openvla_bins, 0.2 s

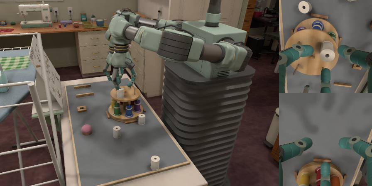R -129 -79 1242, -2 88 48, 100 6 -7, 50, tips 0 -33 146, 29 17 146, -29 16 147. L -78 -41 1000, -2 88 48, -51 40 -76, 46, tips 0 31 146, 27 -16 146, -27 -15 146. Base. Camera 638, 2 -88 -48

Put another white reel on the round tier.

128 128 128 128 128 128 91 128 128 128 128 128 128 128 128 128 151 139 123 127 150 140 90 128 128 128 128 128 128 128 128 128 128 128 128
